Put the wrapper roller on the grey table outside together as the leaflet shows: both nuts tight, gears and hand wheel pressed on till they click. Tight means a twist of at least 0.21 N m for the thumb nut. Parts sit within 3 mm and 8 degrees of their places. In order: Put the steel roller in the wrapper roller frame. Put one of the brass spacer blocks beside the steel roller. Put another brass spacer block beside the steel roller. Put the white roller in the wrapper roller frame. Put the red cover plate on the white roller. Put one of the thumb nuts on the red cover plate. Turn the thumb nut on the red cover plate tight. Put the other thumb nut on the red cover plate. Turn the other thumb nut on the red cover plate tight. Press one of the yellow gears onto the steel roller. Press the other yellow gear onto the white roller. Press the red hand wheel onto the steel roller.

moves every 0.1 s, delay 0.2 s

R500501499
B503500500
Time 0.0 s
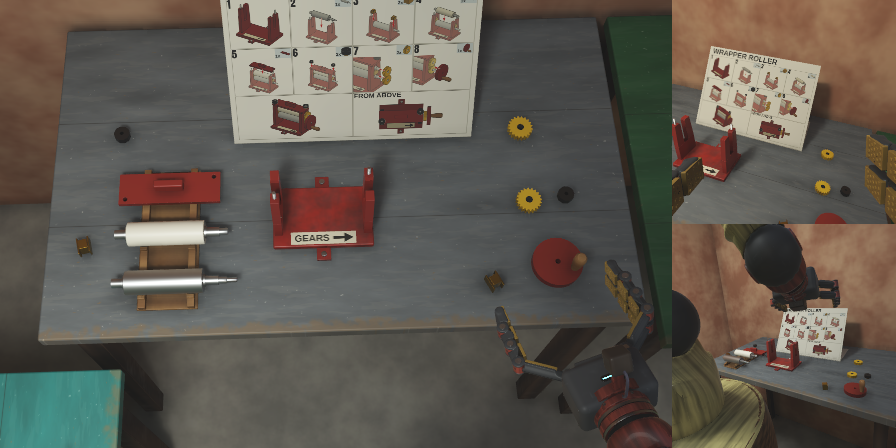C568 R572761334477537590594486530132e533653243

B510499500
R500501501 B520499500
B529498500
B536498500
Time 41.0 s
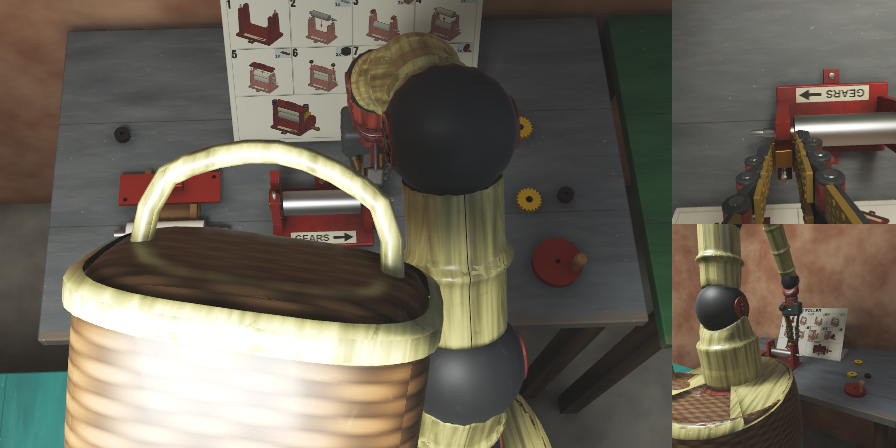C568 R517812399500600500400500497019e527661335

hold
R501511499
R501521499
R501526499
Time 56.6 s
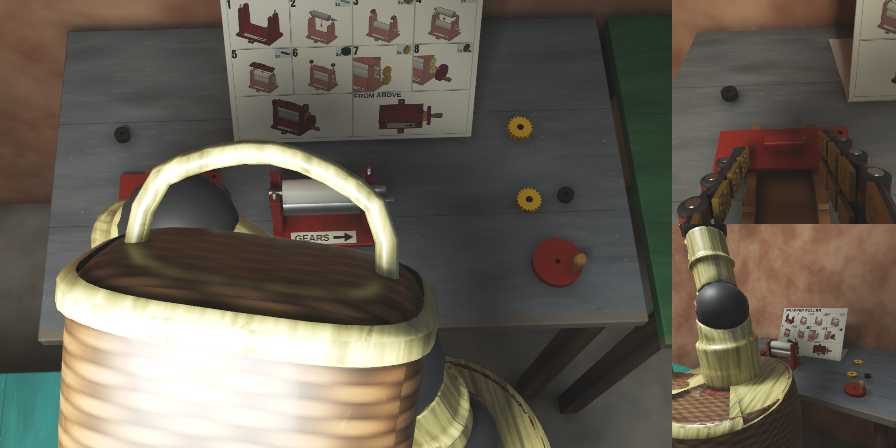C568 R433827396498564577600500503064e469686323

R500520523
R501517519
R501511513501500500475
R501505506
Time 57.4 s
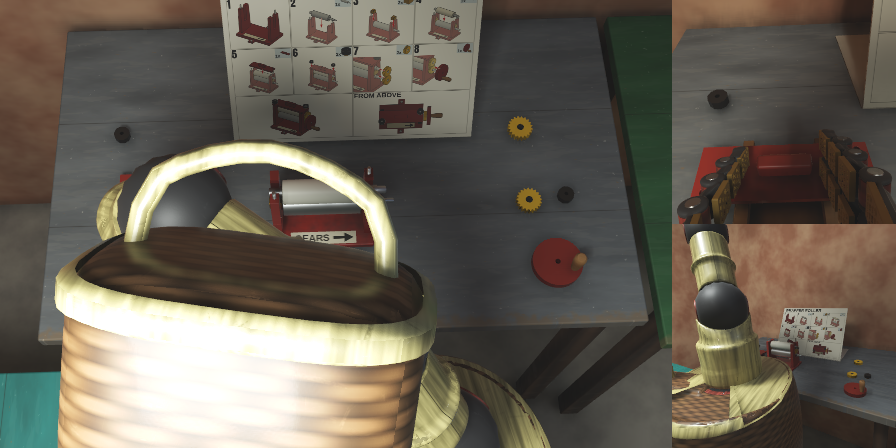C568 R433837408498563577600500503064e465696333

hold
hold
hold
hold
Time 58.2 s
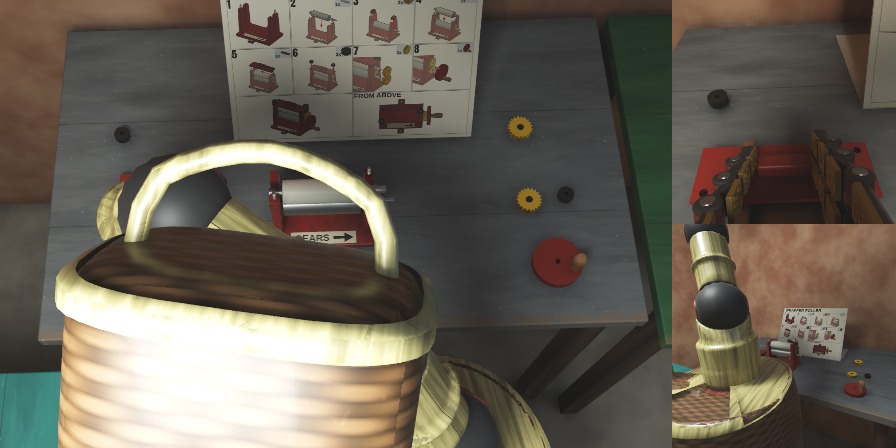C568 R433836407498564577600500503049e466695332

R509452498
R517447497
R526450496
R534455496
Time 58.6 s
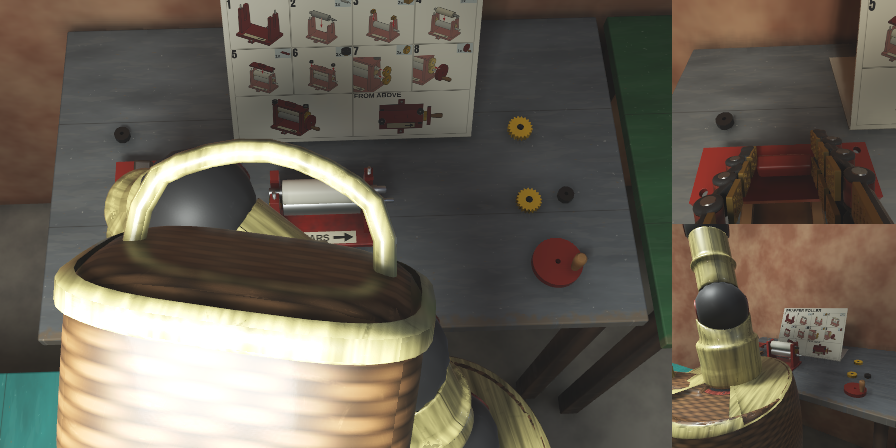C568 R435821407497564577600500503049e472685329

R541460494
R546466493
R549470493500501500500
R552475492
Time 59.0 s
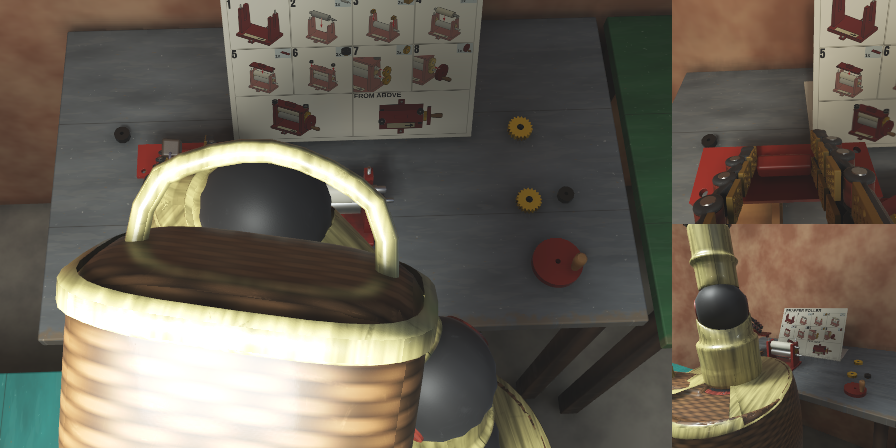C568 R452801404497564577600501503049e494666319

R553479492
R554488491500500499500
R551497492
R535508494
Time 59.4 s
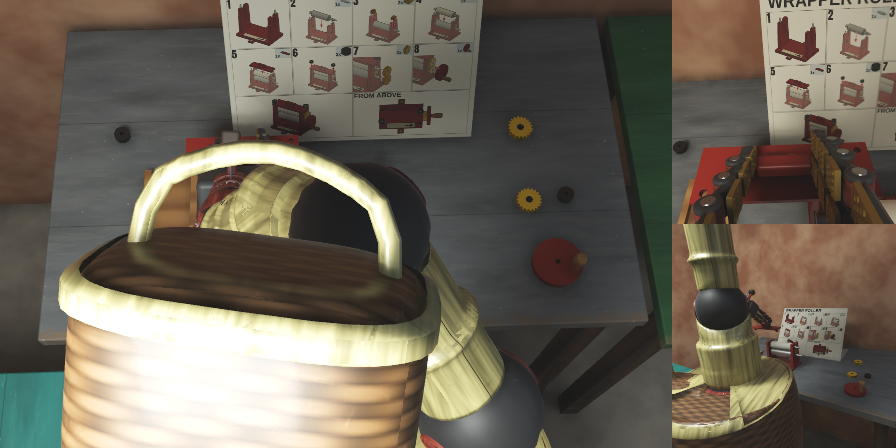C568 R474792401497564577600501504049e512658310

R517514497
R505512499
hold
hold
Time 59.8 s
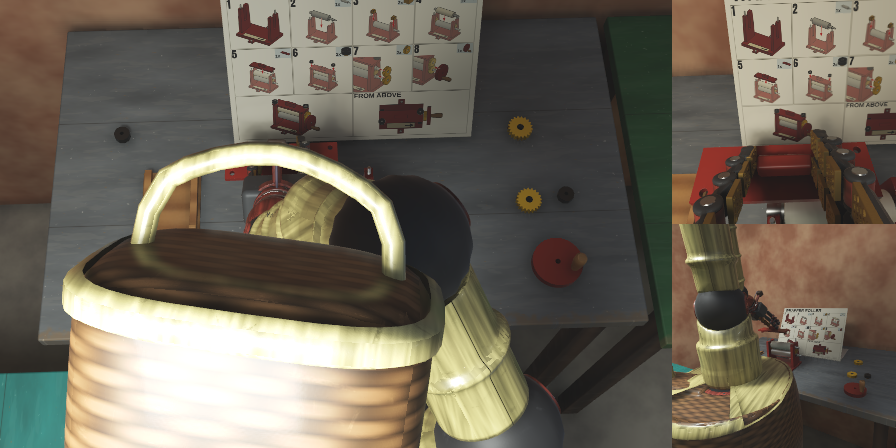C568 R483796400498564577600500503049e515660310

hold
R508501497
R517503496
R527504493
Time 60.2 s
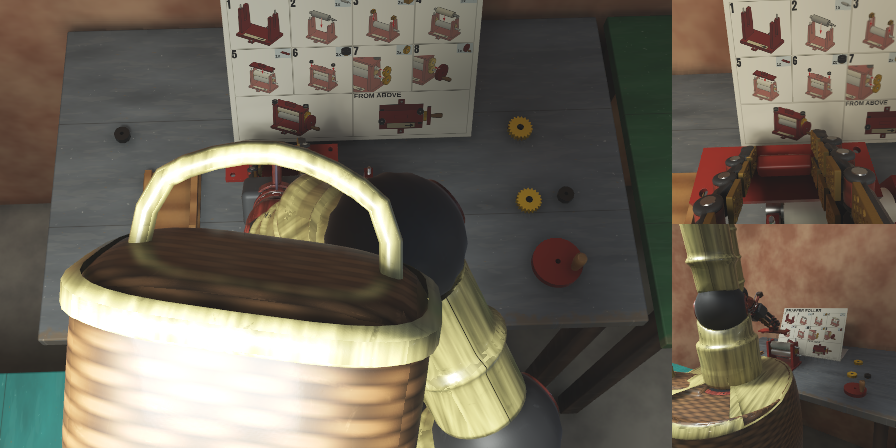C568 R484796399498564577600500503049e515660310

R532504491500501500500
R529504491
R521504494
R511507497
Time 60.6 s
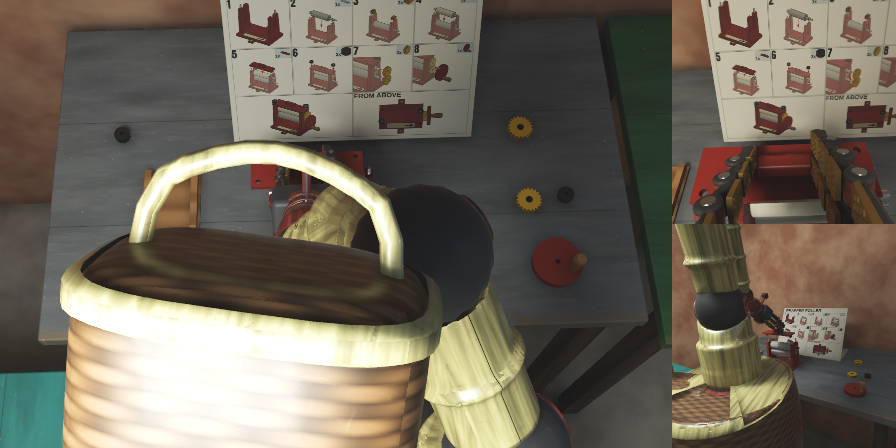C568 R496798396498564577600500503049e521660306

R504511498
R501514498
R500512499
R501507499
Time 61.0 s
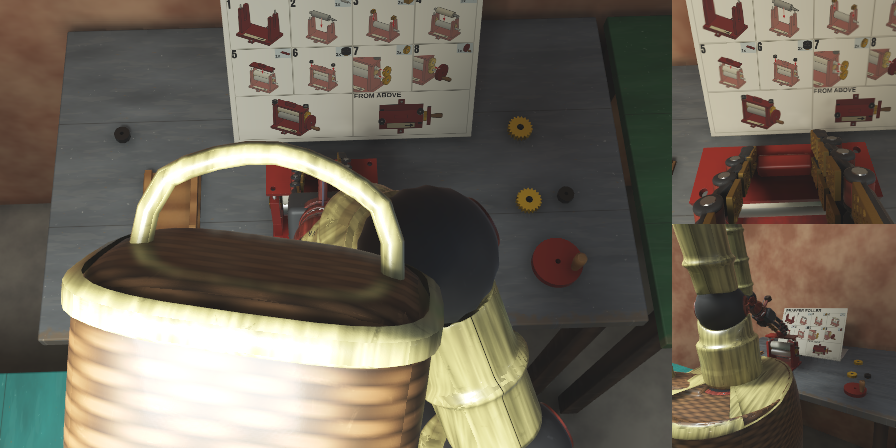C568 R498802396498564577600500502049e521661308

R501502499
hold
hold
R501505499
R501509499
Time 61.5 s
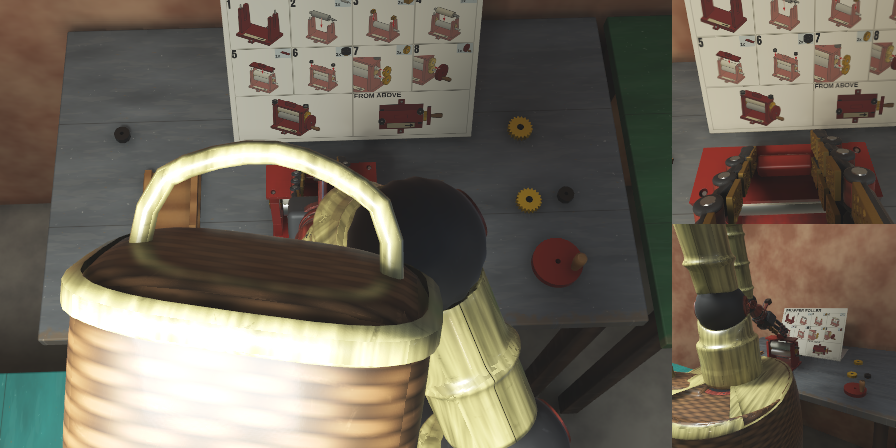C568 R498804396498564577600500502049e519663311

R501509499
R501506499500500500513
hold
R501501499
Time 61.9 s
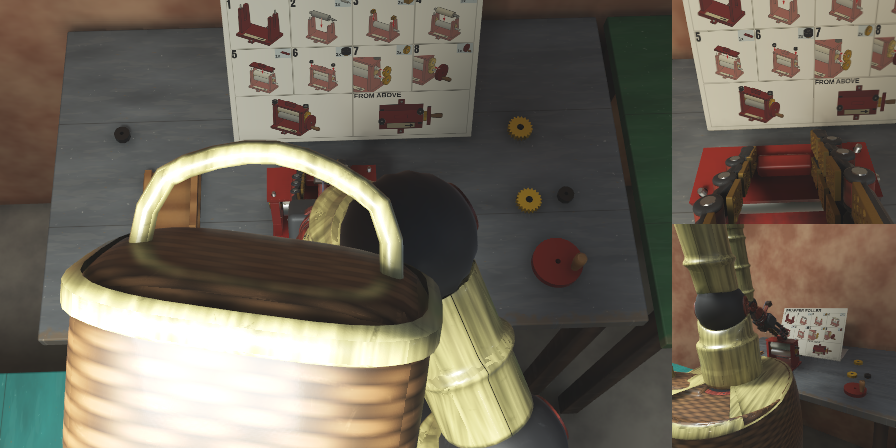C568 R498808396499564577600500502049e518666313

R501500499
hold
hold
hold
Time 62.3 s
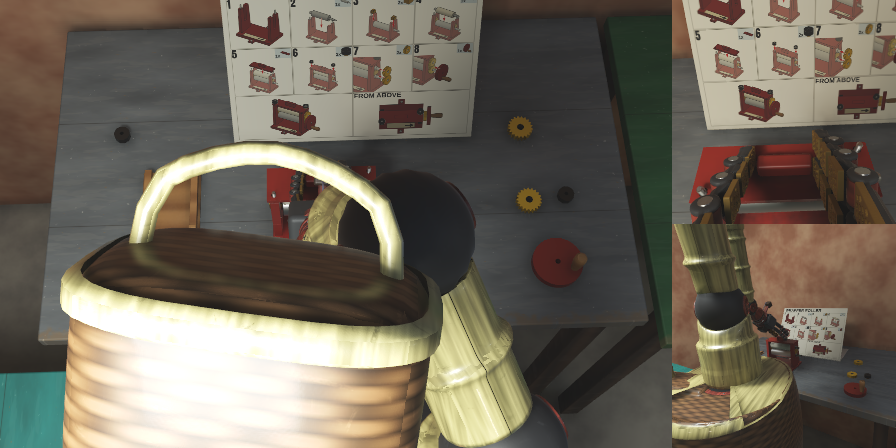C568 R498808396499564577600500502058e518665313

hold
hold
R501492499
R499483500500500499480
R487478507498501496500
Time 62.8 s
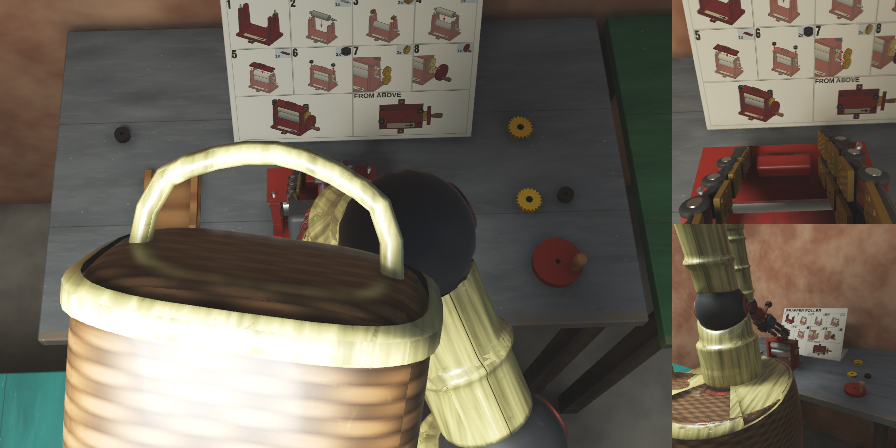C568 R499807396499564577600499502062e518665312

R473481514495501492500
R459492520492500490500
R452503522491500490500
R450510523491500491500
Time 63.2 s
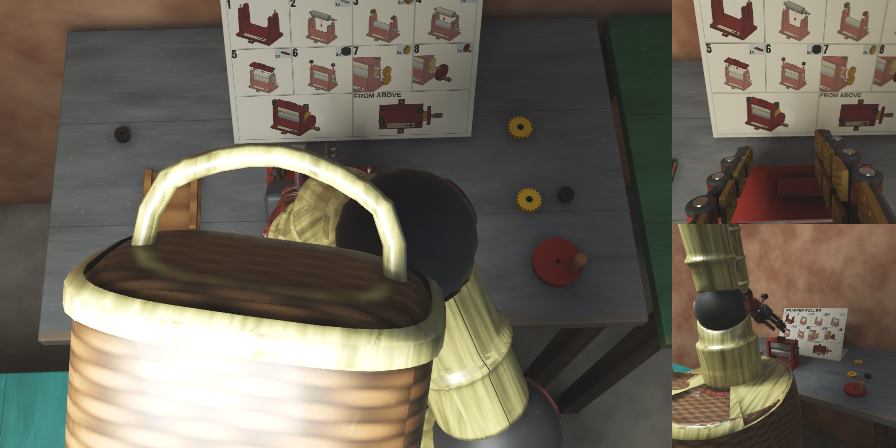C568 R491799399504568573600492502052e517660311

R451512522490499493500
R452513522489498494500
R453514522489498495500
R453516521488498497500
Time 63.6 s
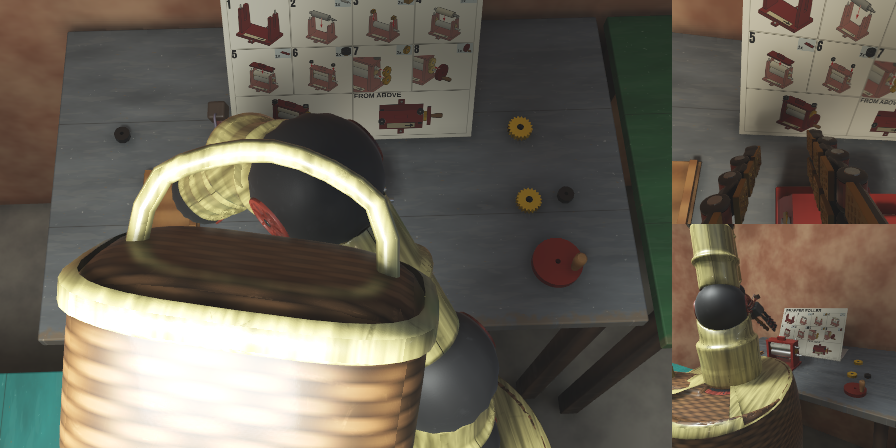C568 R467804411514578561598479505042e496663327

R453516521487497498500
R453516521486496499500
R453517521486496500500
R453518521486496502500
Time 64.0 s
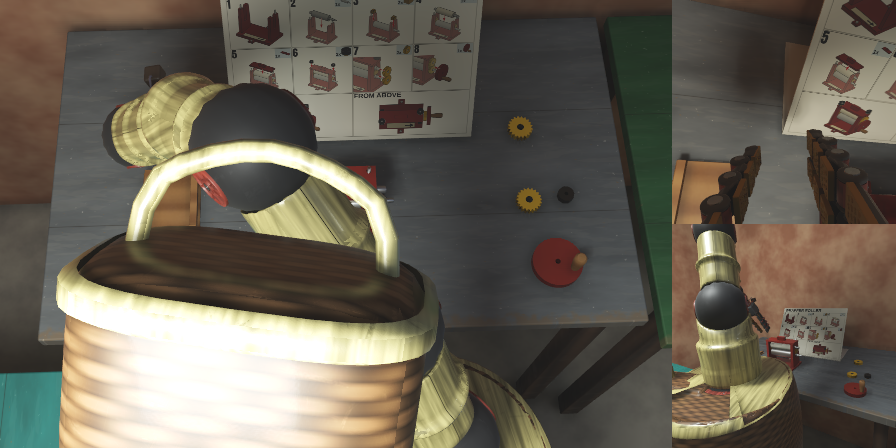C568 R449810419516586548596476511042e486670336

R453519521485496503500
R454521521484496505500
R456523520483496506500
R459526519483496507500
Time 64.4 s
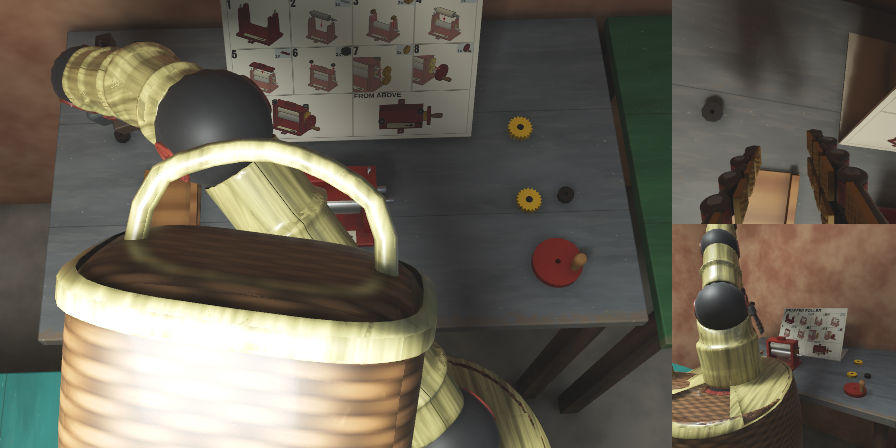C568 R428817429513595528596481521042e476683348

R464527516484496508500
R477525511488497507500
R491519505493498505500
R499510501497499503500
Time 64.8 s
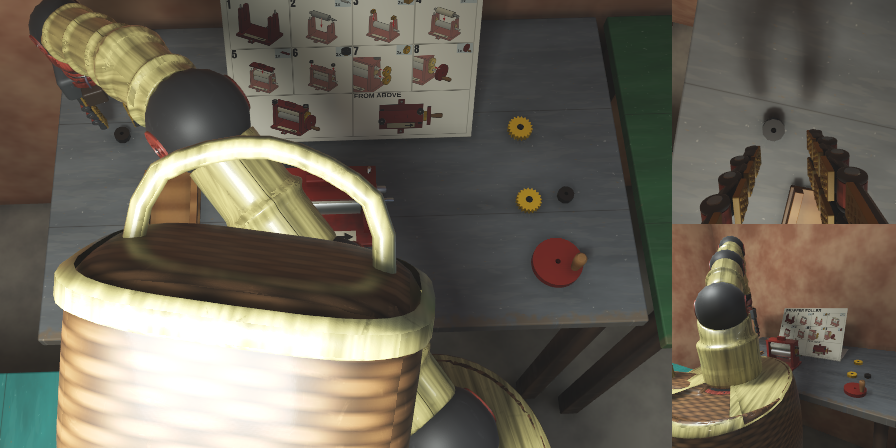C568 R410829437503600503595496530042e468710365

R502503499
R503500499500500501500
hold
R502500500
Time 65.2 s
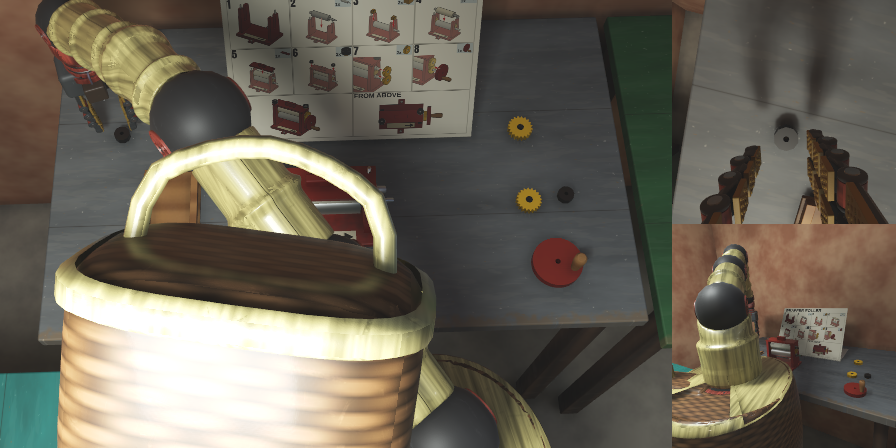C568 R409832437500600500595500531042e468712366

hold
hold
R501513500500501500500
R501526501500502500500
R502531500500502500500
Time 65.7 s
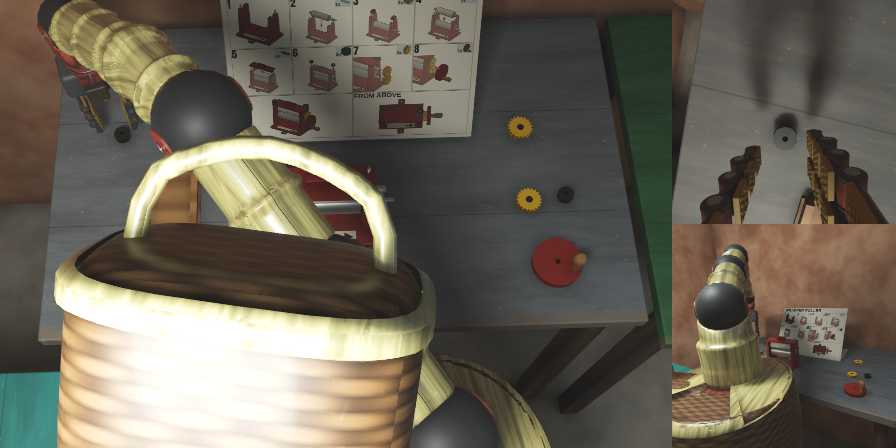C568 R410832437500600500595500531042e468713367

R502524501501501501474
R502513500
R501506499500500500500
hold
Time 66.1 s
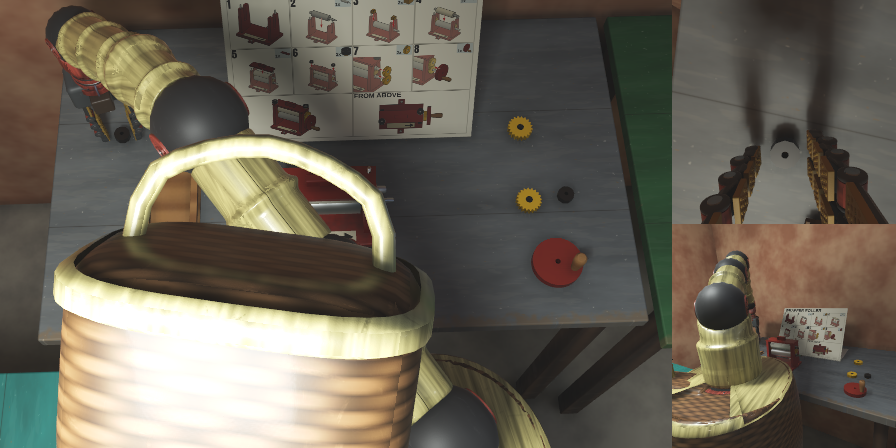C568 R410844438500600500596500529042e466720369

hold
hold
hold
hold
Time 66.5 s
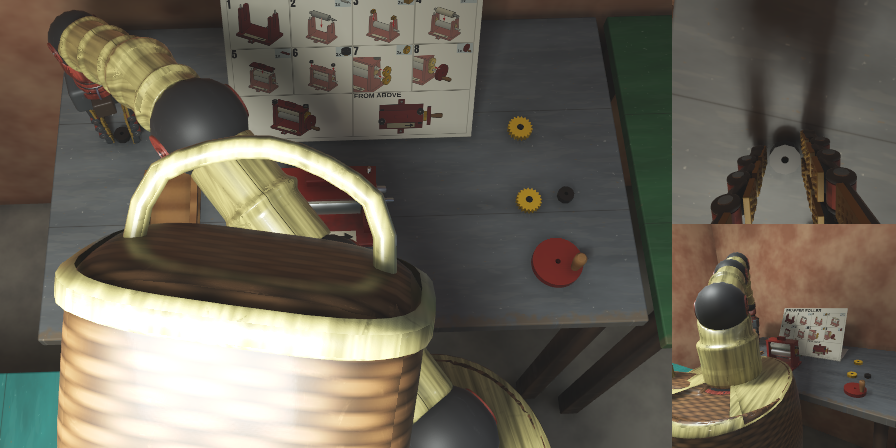C568 R410844438500600500596500529026e466720369

hold
R502491499500501500500
R504481497
R514469491500502500500
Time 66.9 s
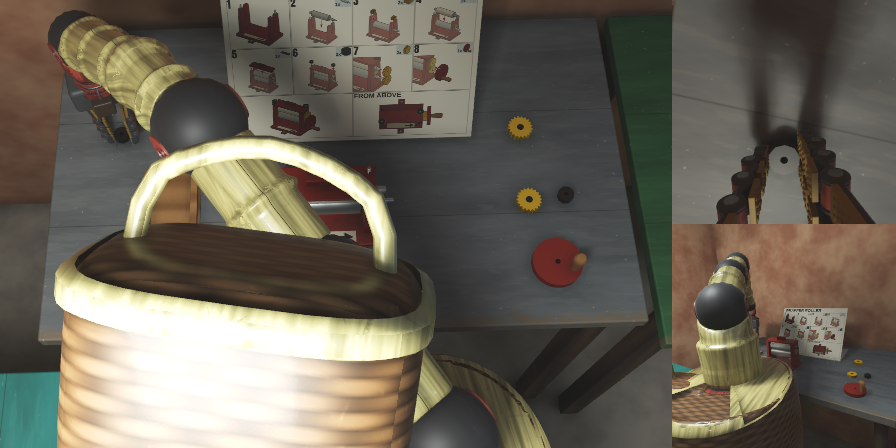C568 R410844438500600500596500529025e466720369

R526464484500503500500
R535462479500504500500
R538464475499504500500
R540468473499504499500
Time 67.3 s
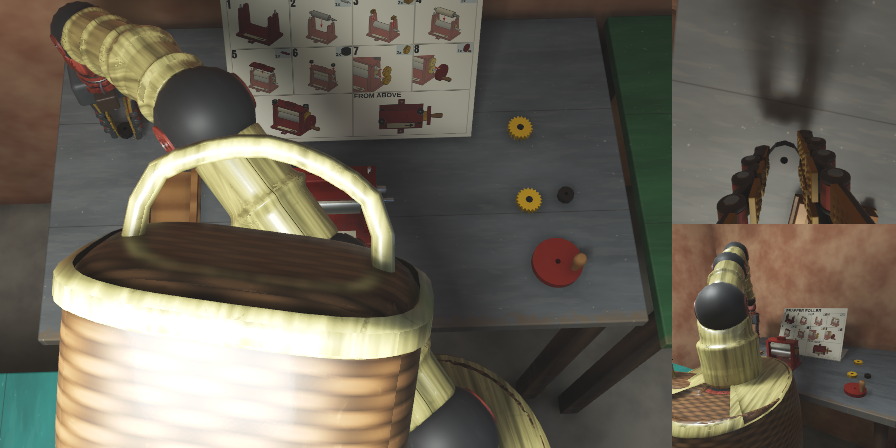C568 R417831433499600501597500525025e473701363

R541470474499504499500
R542471473499504499500
R542471473499504499500
R543472473499504499500
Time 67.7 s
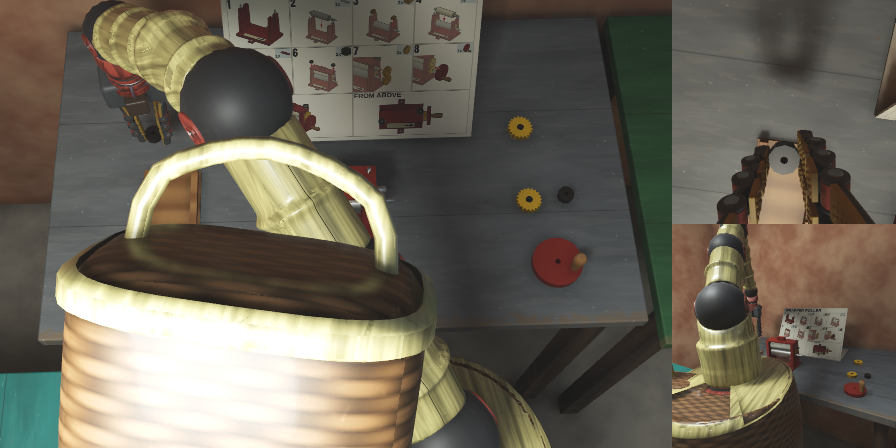C568 R433818423499600501598501519025e485682354

R544473472499504499500
R543474472499504499500
R544475472499504499500
R544477472499504499500
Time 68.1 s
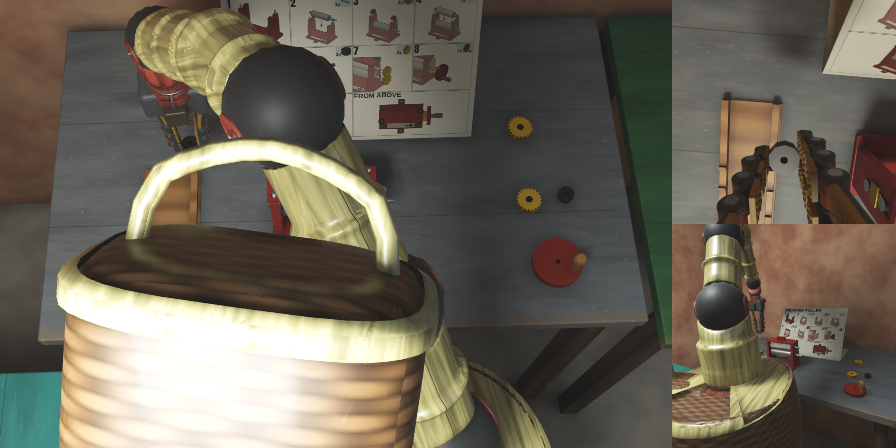C568 R451806411499600501599501513025e497667342

R545478472499505499500
R545482471499504499500
R543488472499504499500
R530501480499503499500
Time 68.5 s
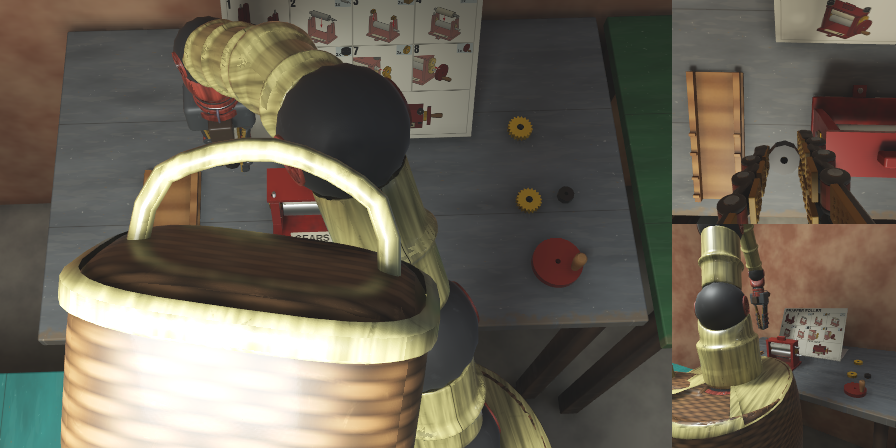C568 R469796399499600501600501507025e510657329

R516511490499502499500
R506511497
hold
hold
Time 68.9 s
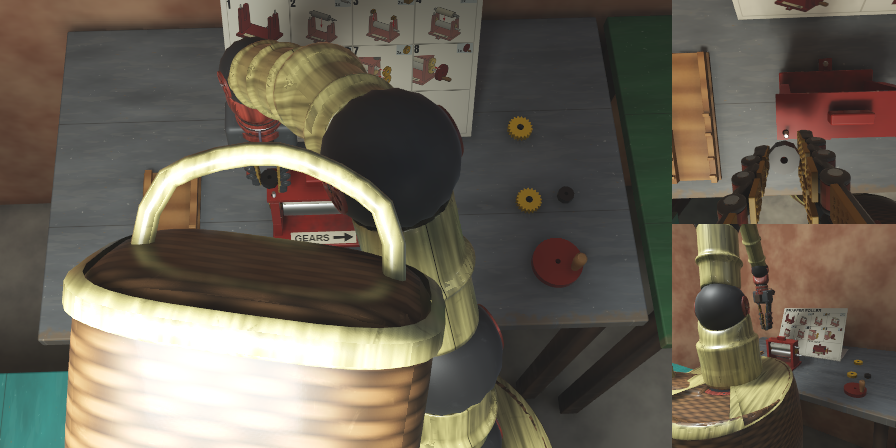C568 R480797392500600500600500503025e514655326

hold
R501510501
R501520502501500501500
R501523501
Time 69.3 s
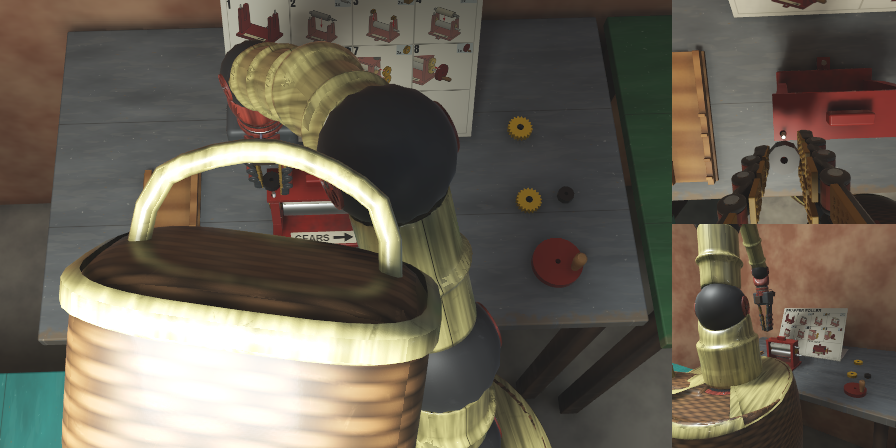C568 R480797392500600500600500503025e513655327

R501518500
R501515499
R501514499
R501510499
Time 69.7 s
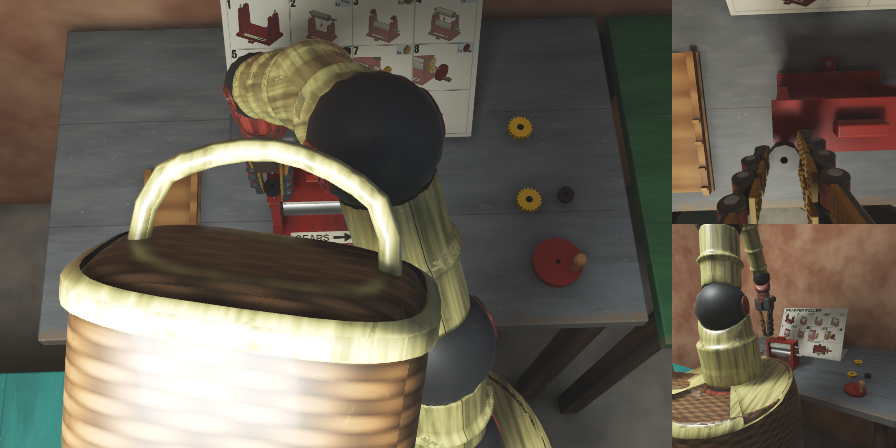C568 R480806393499600501600501503025e511658332

hold
hold
R501504499500522500500
R501504499500543500500
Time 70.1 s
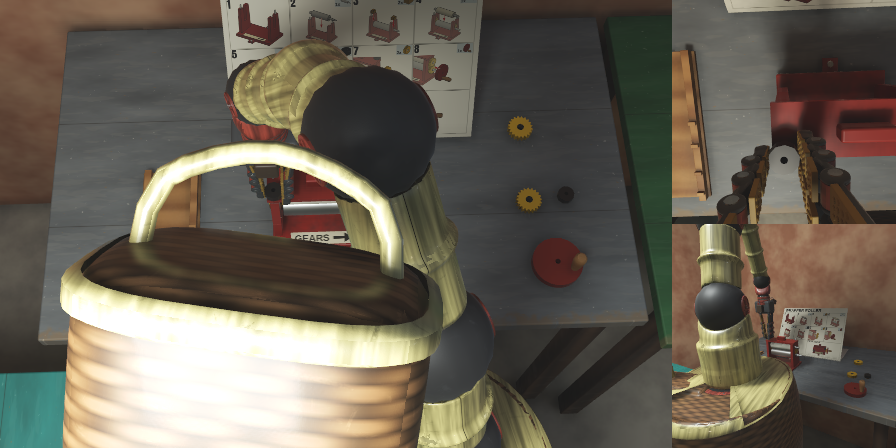C568 R480808393500600501600500503025e510659333

R501504499500553500500
R501504499500554500500
R500504499500554500500
R500504499500554500500
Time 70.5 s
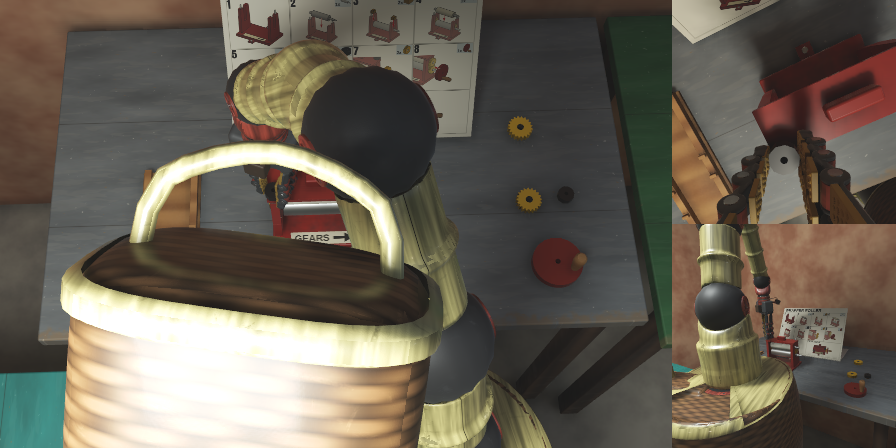C568 R480808393500600501589501455025e510659333

R500504500500554500500
R500504500500554500500
R500504500500554500500
R500504500500554500500
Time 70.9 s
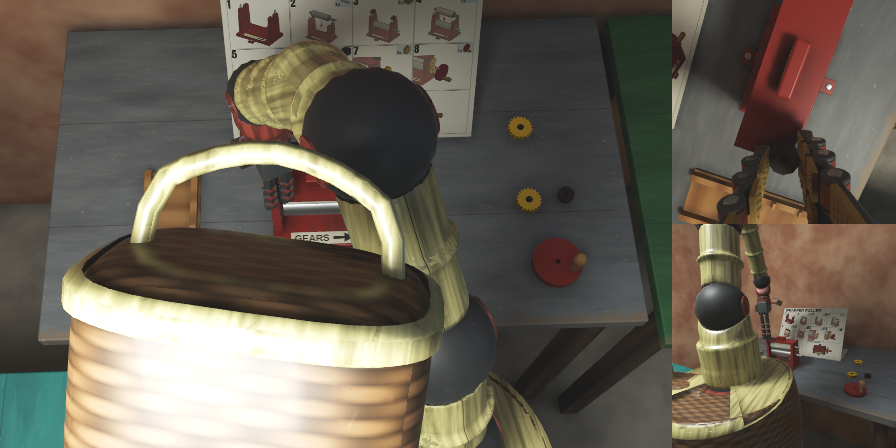C568 R480808393499600501531501405025e510659333

R500504500500554500500
R500504500500554500500
R500504501500554500500
R500504501500554500500
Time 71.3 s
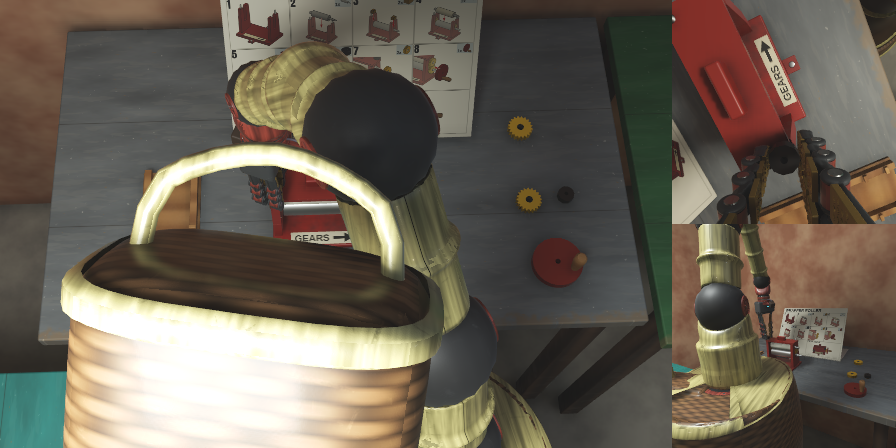C568 R480808393500600501455500411025e510659333

R500504501500554500500
R500504501501554500500
R500504501501554500500
R500504501501554501500
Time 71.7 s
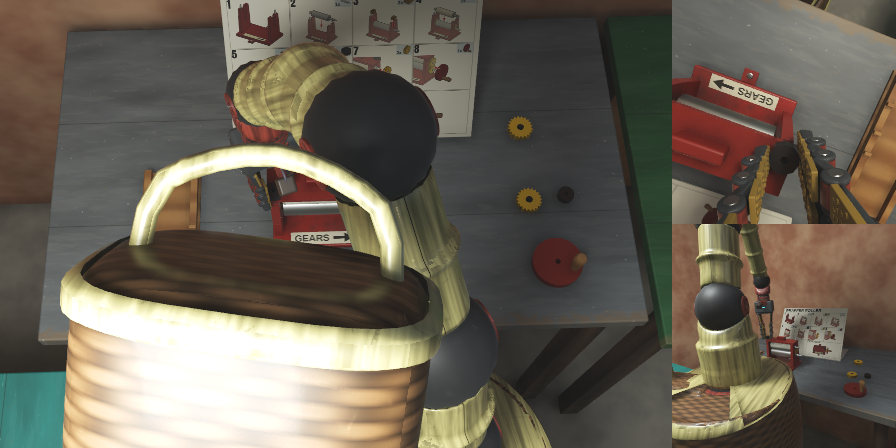C568 R480808393500600500403500478025e510660333

R501504501501554500500
R501504501500554500500
R501504501500554500500
R501504501501554500500
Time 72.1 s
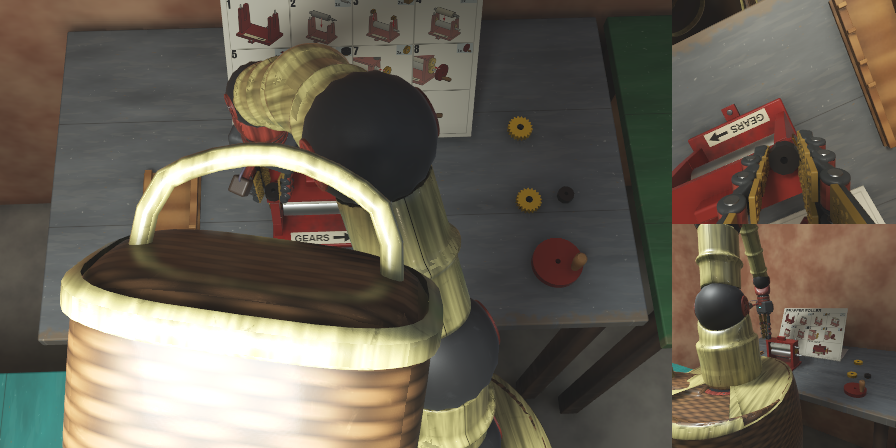C568 R480808393500600500415499553025e510660333

R501503501501554500500
R502503501500554500500e498500504
R502503501500554500500
R502503501500554500500
